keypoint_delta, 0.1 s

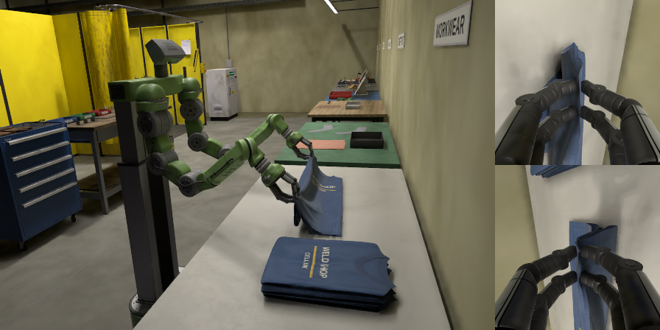R 150 505 1298, 69 70 -18, -68 71 18, 0, tips 18 -6 147, 18 10 146, -18 10 147, -18 -7 147. L 300 506 1877, 69 70 -18, 68 -71 -18, 1, tips 18 9 147, 18 -7 146, -18 -8 146, -18 9 147. Base. Camera 1448, -1 28 96, 100 5 0

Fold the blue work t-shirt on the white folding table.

R494508501497503501503496500t500525485i500464478m500464477r500535476 L493508502498503502504496500t500475486i500535478m500533479r500465477 B500500500
